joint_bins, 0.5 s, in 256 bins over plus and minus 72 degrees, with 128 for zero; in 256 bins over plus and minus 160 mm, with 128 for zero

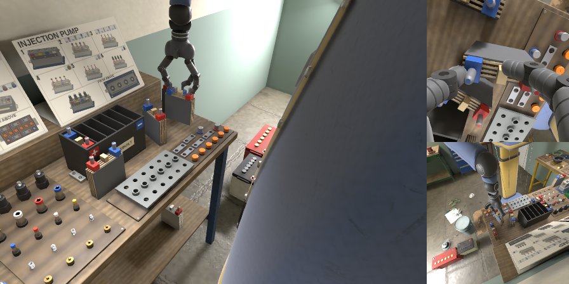R joints 102 71 -123 97 -69 1 -76, 667 -633 1028, 0 0 -100, -98 -19 0, 64, tips 0 -49 177, 15 13 172, -15 61 178. Torso joints 916. Base. Camera 133 282 1565, 29 -74 -61, -90 -43 9

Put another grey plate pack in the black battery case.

142 128 134 134 110 134 134 82 128 128 128 128 128 128 128 128 128 126 128 128 128
